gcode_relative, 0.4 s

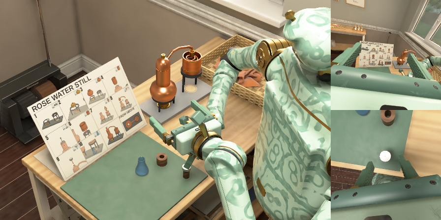R 269 -292 104, 25 -18 -95, -57 -82 0, 60. L 396 -42 544, 31 -95 -7, -95 -31 2, 110. Base. Camera 627 830 1319, -18 -74 -65, -97 23 0

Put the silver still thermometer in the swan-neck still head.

T1 G91 G1 X-1.3 Y3.1 Z-2.7 A0.2 B0.0 C-0.1 S59.6
